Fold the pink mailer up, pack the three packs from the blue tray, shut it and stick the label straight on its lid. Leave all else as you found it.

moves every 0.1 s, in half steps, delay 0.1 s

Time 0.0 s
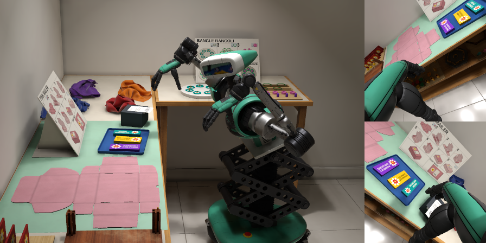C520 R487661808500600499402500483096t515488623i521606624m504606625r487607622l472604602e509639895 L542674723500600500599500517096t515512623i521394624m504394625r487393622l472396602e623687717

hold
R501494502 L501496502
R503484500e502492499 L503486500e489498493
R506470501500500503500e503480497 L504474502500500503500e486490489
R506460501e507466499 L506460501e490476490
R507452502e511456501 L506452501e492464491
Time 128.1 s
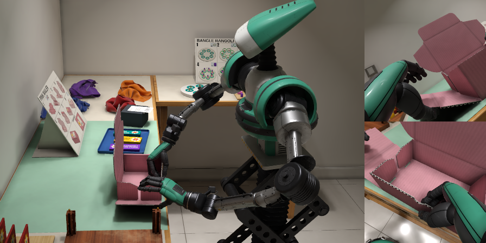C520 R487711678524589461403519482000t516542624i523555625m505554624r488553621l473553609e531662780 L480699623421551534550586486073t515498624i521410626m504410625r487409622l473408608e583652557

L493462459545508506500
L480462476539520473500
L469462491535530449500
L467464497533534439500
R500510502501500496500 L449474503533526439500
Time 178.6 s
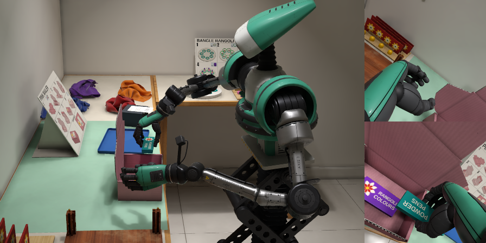C520 R472686698500600501400500497036t515520624i520571625m504571625r488570622l473568609e522652780 L465673617439526575578500563036t515479624i521428626m504428625r487427622l473426610e594676576

R486512396e447528405
R483532407e463522418
R482566439e488524449
R482588473e510528479
R489586498e518524500
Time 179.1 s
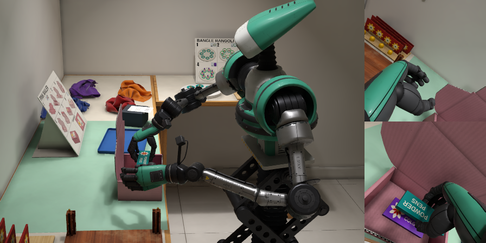C520 R469692674500600501400500497036t515520624i520571625m504571625r488570622l473568609e511660757 L465673617439526575578500563036t515479624i521428626m504428625r487427622l473426610e594676576

R497562503e515518505
R498532502
Rt498522495r500497499
hold
R500498502498500500500
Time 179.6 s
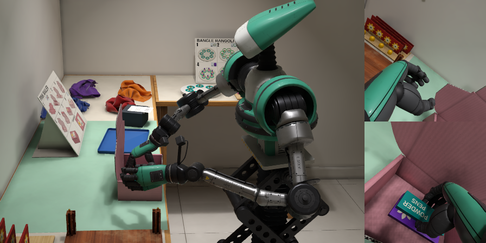C520 R467706674500600501400500497036t515520624i520571625m504571625r488571622l473568609e514664757 L465673617439526575578500563036t515479624i521428626m504428625r487427622l473426610e594676576

hold
hold
R502500500t500511498i500494499m501497499r500498500
Rt501500500i500501500m500499500r500499500
Rt500499500m500501500r500501500l500501500
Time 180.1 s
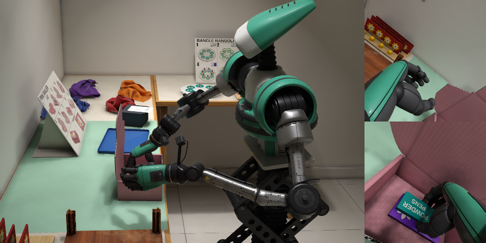C520 R468706674500600500400500497038t514518624i520571625m504572625r487571622l473568609e514664758 L465673617439526575578500563036t515479624i521428626m504428625r487427622l473426610e594676576

Rt500499500i500502500m500502500r500502500l500502500
Rt499499500i500502500m500503500r500503500l500503500
Rt500498500i500503500m500503500r500503500l500504500
Rt500497500i500504500m500504500r500506500l500509500
Rt501498500i500504500l500510500
Rm500503500l500507500
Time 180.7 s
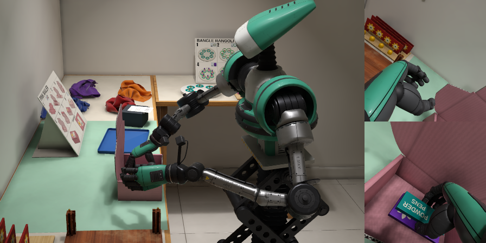C520 R468706674500600500400500497045t514516625i521576625m504576625r487576622l472574610e514664758 L465673617439526575578500563036t515479624i521428626m504428625r487427622l473426610e594676576

Rt501500500
hold
hold
R504484499
R506456501
R506448501
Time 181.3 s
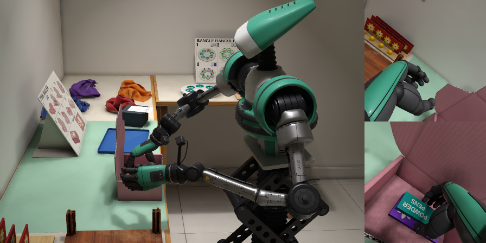C520 R468704674500600500400500497049t515515625i521578625m504579625r487579622l472581610e514664758 L465673617439526575578500563036t515479624i521428626m504428625r487427622l473426610e594676576

R504468501
hold
hold
hold
R506456499t500506500i500495500m500495500r500494500l500496500
R514412499t500512500i500489500m500489500r500489500l500490500e478474493
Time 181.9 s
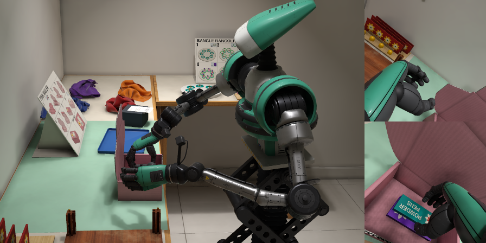C520 R469698674500600500400500497049t515515625i521578625m504579625r487579622l472581610e513662758 L465673617439526575578500563036t515479624i521428626m504428625r487427622l473426610e594676576

R514386499t500506499i500498500m500499500r500494500l500494500e469464489
R510388500t501519496i500491498m500496499r500495500l500494500e468462485
R500388500501496506500t500502500i500496500m500497500r500497500l500498500
R494386499501494512500t500500501i500496500m500496500l500496500
R490388500500492516500t499495502m500496501
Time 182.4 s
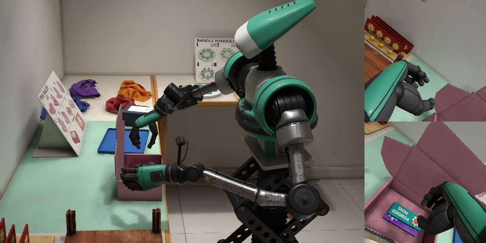C520 R471673674498600499400498497023t516531623i521567624m504571625r487569622l472572610e507654755 L465673617439526575578500563036t515479624i521428626m504428625r487427622l473426610e594676576

R488388501500490516500t501510498i500495499m500498500
R486390501500490516500t502525492i500488497m500494498
R482392500500490516500t500498500i500501500m500499500e478436501
R464406502500490518500e482428512
R441422503500492518500e489442513
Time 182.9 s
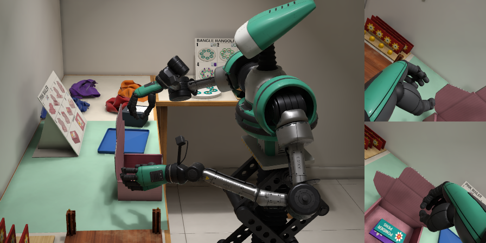C520 R467645673484599498402484489005t516542620i521559623m504565624r487568622l472569610e501643752 L465673617439526575578500563036t515479624i521428626m504428625r487427622l473426610e594676576

R417458503499494513500e495472505
R406484503498496509500e498490500
R433502503
R472504502
hold
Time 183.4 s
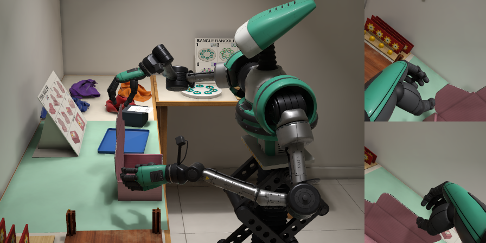C520 R448635673475597496405475484025t515527624i521567625m504566625r487568622l472569610e499635753 L465673617439526575578500563036t515479624i521428626m504428625r487427622l473426610e594676576

R502500500
hold
hold
hold
hold
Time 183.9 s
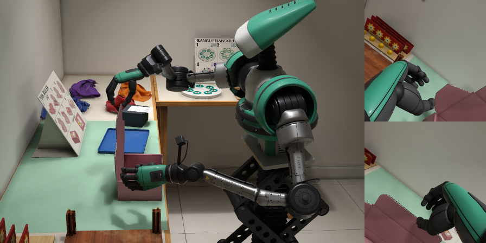C520 R448635673474597496405474484025t515527624i521567625m504566625r487568622l472569610e499635754 L465673617439526575578500563036t515479624i521428626m504428625r487427622l473426610e594676576

R502500500
hold
hold
hold
R500520500t500504500i500497500m500495500r500495500l500494500
R500542500
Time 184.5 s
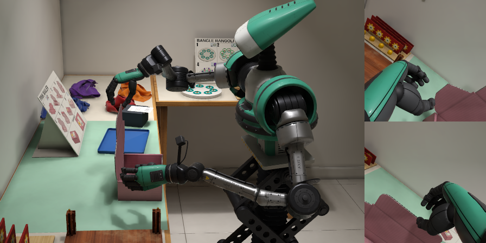C520 R448635673474597496405474485025t515527624i521567625m504566625r487568622l472569610e499635754 L465673617439526575578500563036t515479624i521428626m504428625r487427622l473426610e594676576

R500554502t500504500i500497500m500495500r500495500l500494500
R500550502t500504500i500497500m500495500r500495500l500494500
R500532500i500497500m500495500r500495500l500494500
Rt500503500i500497500m500495500r500494500l500494500
Rt500504500i500497500m500495500r500494500l500494500
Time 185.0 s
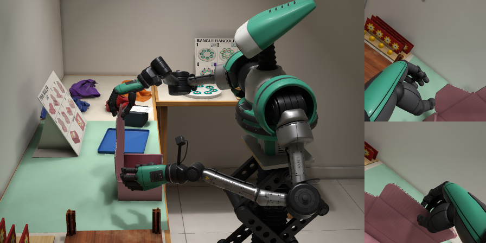C520 R448646673474597496405474485012t515533624i521562625m504558625r487559622l472558610e501640756 L465673617439526575578500563036t515479624i521428626m504428625r487427622l473426610e594676576

Rt500504500i500497500m500495500r500494500
Rt500504500i500496500m500495499r500495500
Rt500504500m500496499
Rt500504500i500496500m500498500
Rt500499500i501496500m501500500
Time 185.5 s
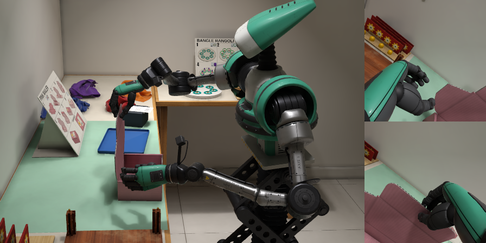C520 R448646673474597496405474484002t515537624i520557625m504552625r487551622l472553610e501640756 L465673617439526575578500563036t515479624i521428626m504428625r487427622l473426610e594676576

hold
Rt500501499m500499499l501499500
Rt501519493i499494497m500495497r500497500l501497500
Rt504534484i498486493m500491495
Rt506543475i498480489m501487493
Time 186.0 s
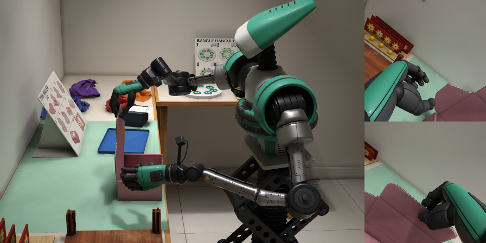C520 R448646673475597496405474484000t515539624i521554625m504552625r487550622l473552610e501640756 L465673617439526575578500563036t515479624i521428626m504428625r487427622l473426610e594676576

Rt506540476i499479489r502492496l501497499
Rr502492496
R500496502t505538477
Ri499478489l500499499
Rr501495498
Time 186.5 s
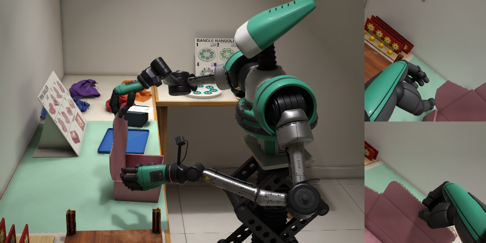C520 R448646673475597496405474484000t516542623i520555625m503551625r487548622l473549609e501640756 L465673617439526575578500563036t515479624i521428626m504428625r487427622l473426610e594676576

hold
hold
R513500501497500523500i499477488r501497498
R523502501494500546500
R531506501493500557500e531526544
R531508501493502557500m502487493r502495498e529526538
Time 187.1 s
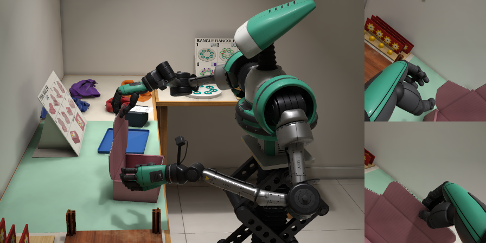C520 R449646674461592494410460485000t516542623i521555625m503551625r487548622l473549609e504643760 L465673617439526575578500563036t515479624i521428626m504428625r487427622l473426610e594676576

R533514501493502557500e530530532
R534518498491500560500e533538525
R536524498491500560500t503537478r501494497l501498499e534540521
R535534500491500560500e534542513
R531546501493502559500e531544503
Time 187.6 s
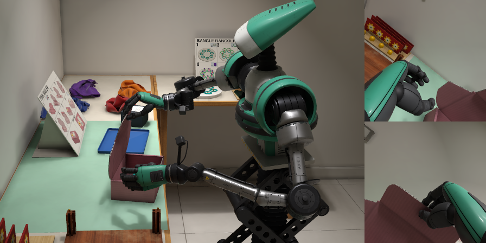C520 R457648674422561487440421490000t516542623i521556625m501551625r488548622l472551609e511650768 L465673617439526575578500563036t515479624i521428626m504428625r487427622l473426610e594676576

R525558502493502559500e527546494
R515578503491502558500i498474487m504486492l502498499e521548483
R505592503491500551500t503534480m504485491e514546472
R497572503493500532500
R495536503t503537478i498480489r502490495l500498500
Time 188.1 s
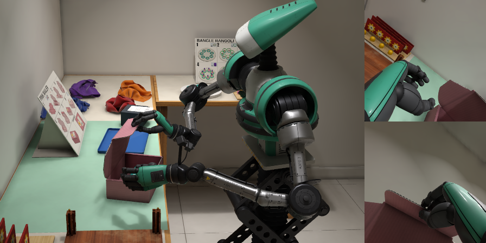C520 R463659673402514484486401497000t516541624i521553625m503552626r487552623l473551609e517661766 L465673617439526575578500563036t515479624i521428626m504428625r487427622l473426610e594676576

Rt504540476i499483491m501485492
hold
hold
R493516504t502522491i500492496m499492496r501495498
R489522505t501500500i501499500m498499500r500499500l501500500
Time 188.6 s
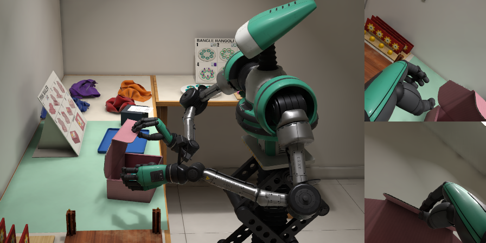C520 R463663673402507484493400498000t515539624i519551624m507552625r488552623l473550609e517663764 L465673617439526575578500563036t515479624i521428626m504428625r487427622l473426610e594676576

R487528505t500499500i501501500m498501500r500501500l500501500
R485528506t500499500i501502500m499501500r500501500l499502500
R484526504t500500499i501502500m500501499r500501499l500502500
R481522504t501500499i501502500m500500499r501500499l500502500
R481522504t501495499i500509501m500508499r500508498l500514500
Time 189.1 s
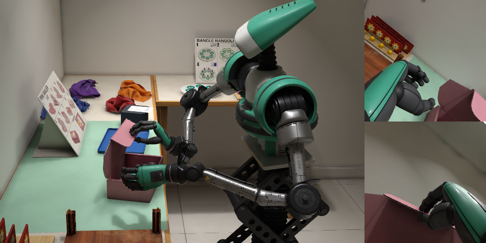C520 R461667674402508484492400499006t515534625i521554624m505558627r487558624l473552609e518664764 L465673617439526575578500563036t515479624i521428626m504428625r487427622l473426610e594676576

R482518504t501488499i500515501m499511497r500512497l500517500
R496502501t500486500i500516501m498513497r501511497l498517500
R516486500t500491500i500513500m498512497r501510497l500511500
R548488512488500492500i500509499r501507498
R570500529476498487500m500502500e527506527
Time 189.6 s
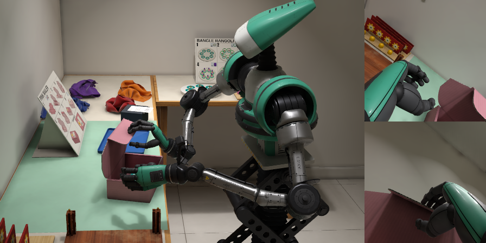C520 R461668674402509483491400499037t515522624i521573626m504574624r488574621l472572610e518664764 L465673617439526575578500563036t515479624i521428626m504428625r487427622l473426610e594676576

R565514551460496478500m500496501e535504537
R546524567448494471500i500497501m501495502r499496501e539498546
R530532575439494467500i500496501r499495502l499499499e545492553
R524532579439494467500m500497500e546482557
R516526580439494467500i500498500r499494501e545466563
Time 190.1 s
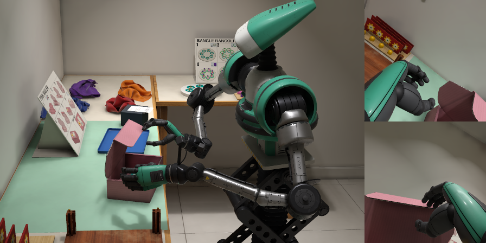C520 R474673689407523472467413536038t515521624i521574625m504573625r488576621l473575609e529663777 L465673617439526575578500563036t515479624i521428626m504428625r487427622l473426610e594675576

R511516584439492467500r500498500e547452569
R501504586439492469500l500500501e548432573
R494498581444494470500
R491494560460496478500
R495496532476498487500
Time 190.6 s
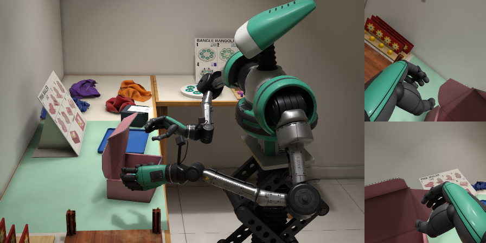C520 R475676707417530453444448565037t515521624i521573625m504572625r487572622l472575609e537650792 L465673617439526575578500563036t515479624i521428626m504428625r487427622l473426610e594676576

R498498517488498492500
R497498515490500494500
R497498515490500494500
R497498515488500494500
R497498515488498494500e525492511
